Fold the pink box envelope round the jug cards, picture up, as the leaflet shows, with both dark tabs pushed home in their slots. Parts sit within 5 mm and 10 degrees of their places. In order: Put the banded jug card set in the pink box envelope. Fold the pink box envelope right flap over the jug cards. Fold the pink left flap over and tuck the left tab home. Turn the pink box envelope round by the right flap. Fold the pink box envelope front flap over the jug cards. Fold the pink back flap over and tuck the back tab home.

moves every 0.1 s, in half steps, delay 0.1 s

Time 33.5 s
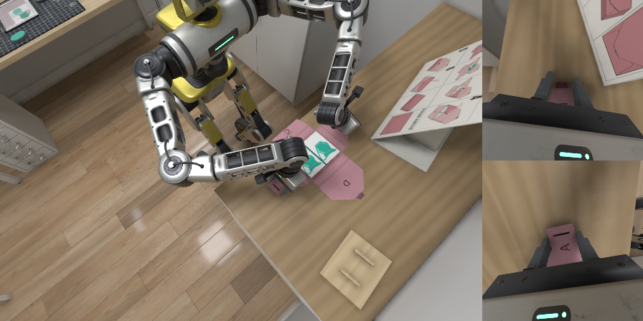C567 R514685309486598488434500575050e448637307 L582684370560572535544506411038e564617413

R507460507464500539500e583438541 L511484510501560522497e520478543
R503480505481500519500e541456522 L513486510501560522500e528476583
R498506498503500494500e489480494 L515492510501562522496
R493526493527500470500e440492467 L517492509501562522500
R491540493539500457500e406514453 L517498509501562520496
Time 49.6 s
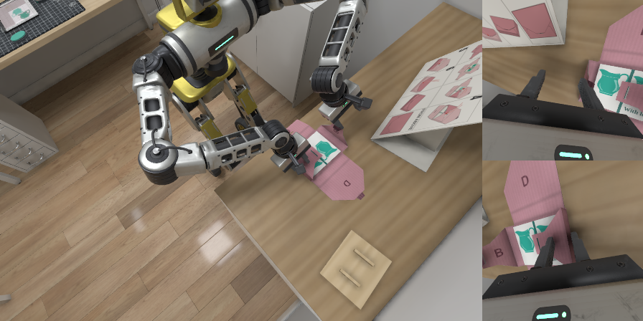C567 R534684325545589494429532437033e442621305 L570666357553585501433543440065e564599422

L484542483466500537495
L490546488459500546500
L491546491451500553500
L486546488446500561500
L482542483444502560497
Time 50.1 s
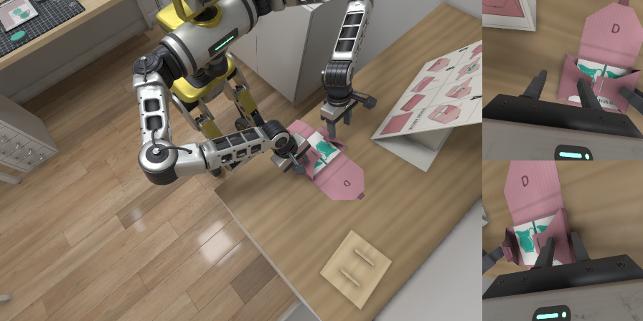C567 R534684325545589494429532437033e442622305 L565676352521594473426497433060e573610435

L486530486459500544500e516560567
L491520491476500525497e505530531
L495512493488500512500e502512514
L497508495495500505494e500510500
Re502500500 L497502495
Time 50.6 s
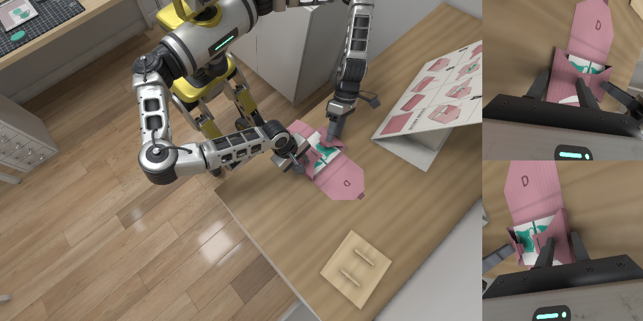C567 R534684325545589494429532437033e442621305 L562684350489582444434452442054e577623450

L495500493502500498497
L493498493507500493500
L493496493512500488495
L491494491507500493500
L490496488498500502496
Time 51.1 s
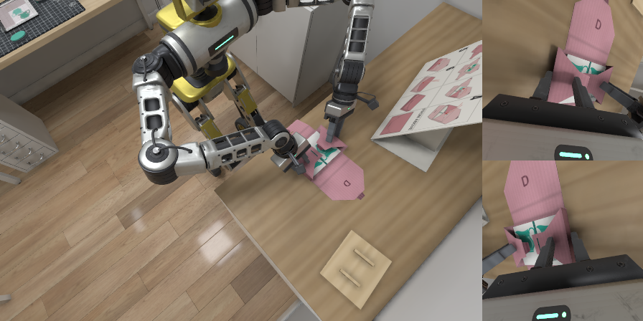C567 R534684325545589494429532437033e442621305 L561683349493585448433457440040e577621447

L488494488495500505500
L486494486497502506500
L482498485
L486504488500500500500
R498502498492500511500 L500504500500500498500
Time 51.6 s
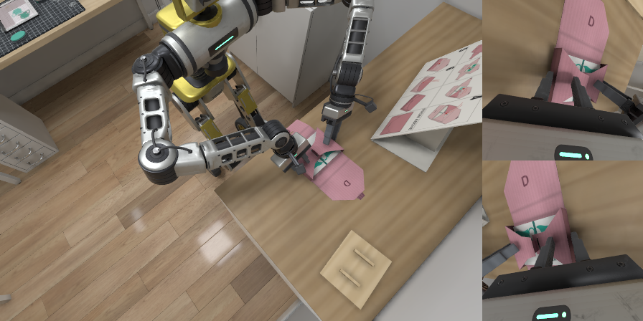C567 R534684325545589494429532437033e442621305 L557682346490584447433455441037e577621444

R498494498485500520500 L514502512503500496497
R498494500485500516500 L516500513
R500496500
hold
hold
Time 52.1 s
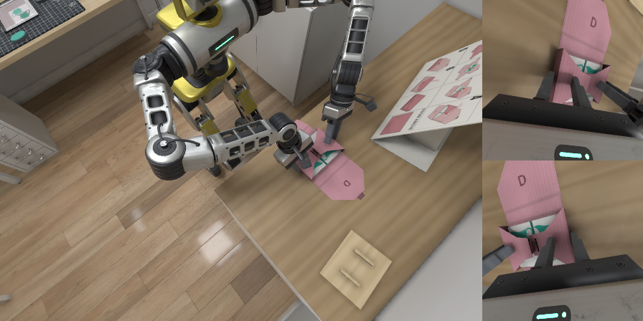C567 R533683325537592487427520435032e447618307 L559682347492585447432457440034e577621445

R500500500
hold
hold
R500500500
hold
L500500500
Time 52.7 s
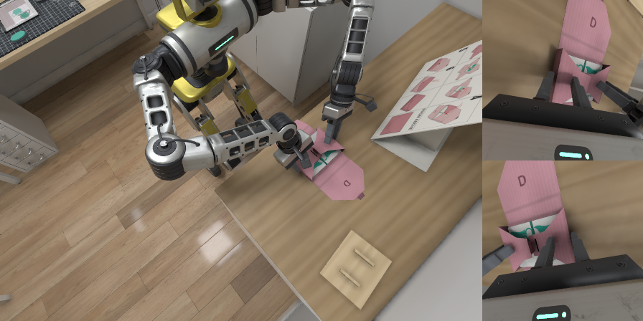C567 R533683325537592487427520435032e447618307 L559682347492585447432457440034e577621445

hold
hold
R499498504505500495500 L498500502503500496500
R499496506509500491500 L497498504505498495500
R499498504509500491500 L496498501
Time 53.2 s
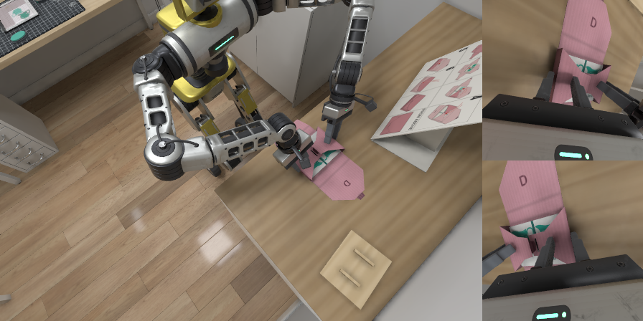C567 R533683325539591489427523435033e446618306 L558682347494585448432458440034e577620445

R500498502507500493500 L496500499503500496500
R502500502 L496502497
R502500502503500496500 L494502497502500498500
R504500503 L496502497
hold
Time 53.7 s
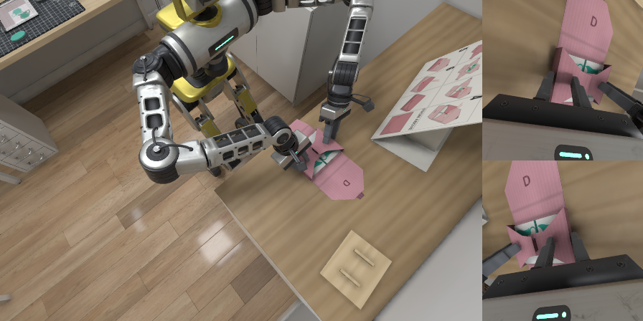C567 R533682326543590493429529436033e443620305 L557682347496587450431461438034e576619443

hold
hold
hold
hold
R498500502503500496500 L500502502503500496500
R495500503505500495500 L499504506507500493500
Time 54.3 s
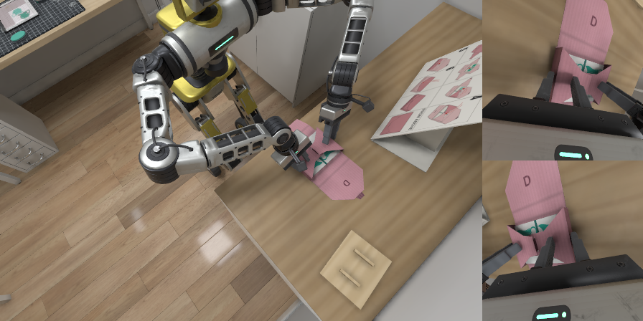C567 R534682326543590493429530437033e443620305 L557682347496587450431462438034e576619442

R495500503505500495500 L497504504512502490500
L498504500512502488500
R500502500502500498500 L498506500512500486500
R500502498502500498500 L500508500512500488500
R500502498502500498500 L500508500507500493500
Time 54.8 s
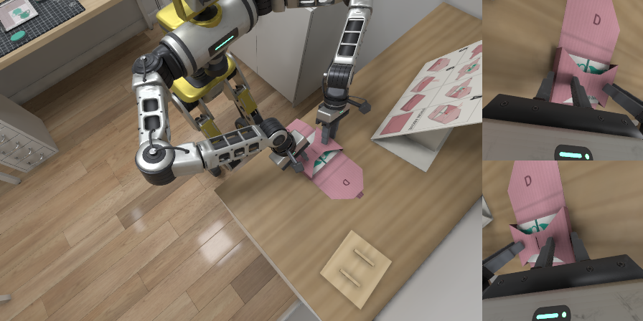C567 R533682326547588496430534437033e441621304 L557682347504591458428474436034e575616437

L500506502500500500500
L502502502490500513500
R500500500 L503500505483500522500
R498494498e494490499 L505494505485500516500
R493486493e488488498 L506486503493504505500
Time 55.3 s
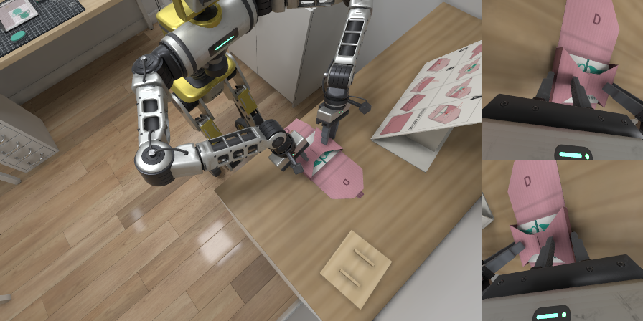C567 R533683326547588497430535438032e440622304 L557683347500589454429468437034e576618440

R485472478502500498500e474486496 L500476498497526493500
R478462460503500496494 L497470495496552485506
R474470444503500496500 L491468493496566483500
R471488437503500496483 L484472487496568483508
R470504433505500497500 L478480483497568481500
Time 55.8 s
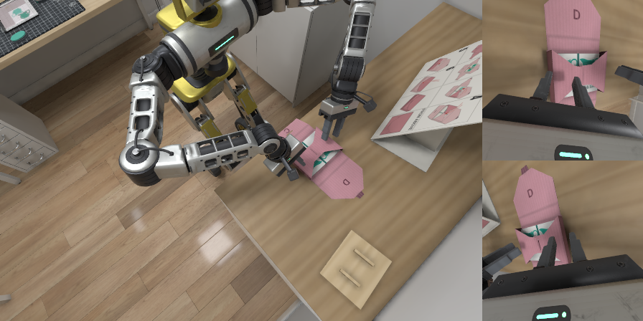C567 R528676318549587498431537438026e432619303 L557676347489587452412469464040e576619443

R472514433505500497486 L477486480495568481508
R473526435 L475492478494568483500e493502465
R476536444502500498500 L473496476494566483508
R484540461503500496500 L473502476497566481500
R491538478 L475508478497568481500
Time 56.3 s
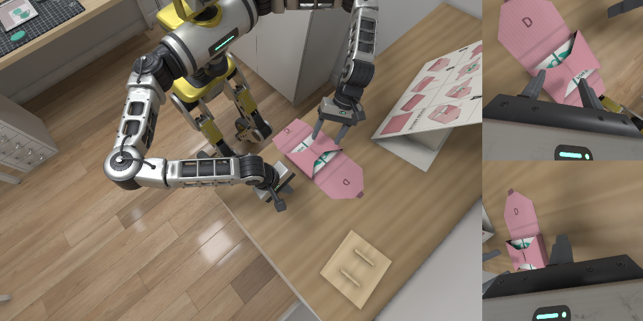C567 R521680302551586500432541439000e421624302 L550673342476588459404484523064e575620435

R497522491 L477514480494568483500
L478518483494564483500
R500500500 L484520487496546487500
L491518491499526492503
hold
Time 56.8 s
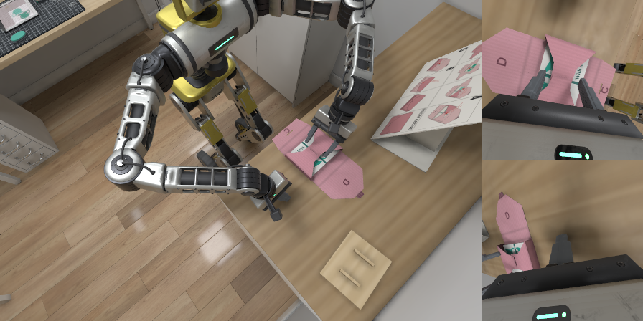C567 R520685299552585501432542440000e420627302 L544677337470591472430499572064e571624424

L498504500500502500500
hold
hold
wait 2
R499500504 L501512504500500500494
R501500506 L501526506
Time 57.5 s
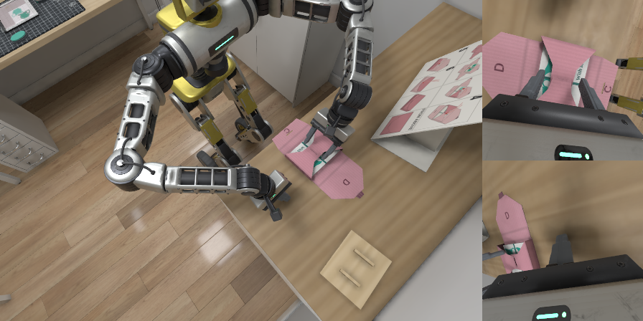C567 R520685299552585501432542440000e420627302 L544678336469591473433499574067e570624422

L501532506500500500494
R500500502 L500526502
L500518500500500500496
hold
L500504500500500500494
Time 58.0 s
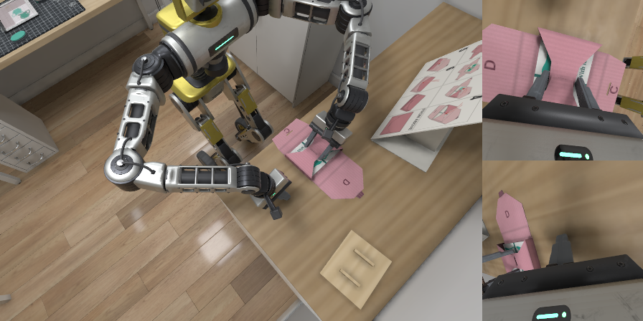C567 R520685300552585501432542440000e420626302 L544684337469591473433500574053e571627423

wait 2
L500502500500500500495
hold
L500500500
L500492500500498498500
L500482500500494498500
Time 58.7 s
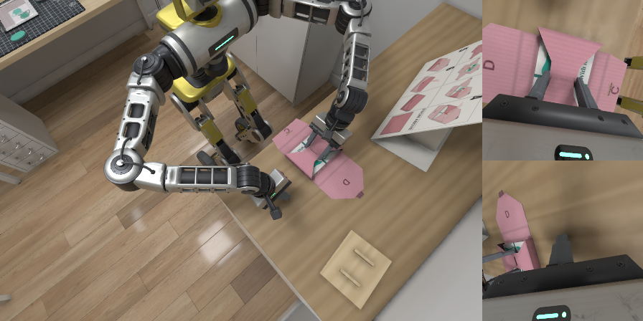C567 R520685300552585501432542440000e420626302 L544685337469591473433500574049e571628423

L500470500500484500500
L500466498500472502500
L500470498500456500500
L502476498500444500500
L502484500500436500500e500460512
